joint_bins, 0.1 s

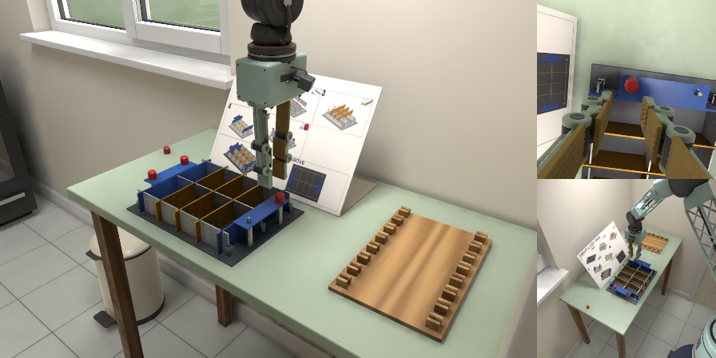R joints 22 40 103 0 37 68, 748 -288 122, 0 0 -100, -100 1 0, 38. Torso joints 150. Base. Camera 106 -791 542, 69 55 -47, 62 -78 -1

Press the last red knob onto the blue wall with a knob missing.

122 127 130 128 127 134 55 128 128 128 128
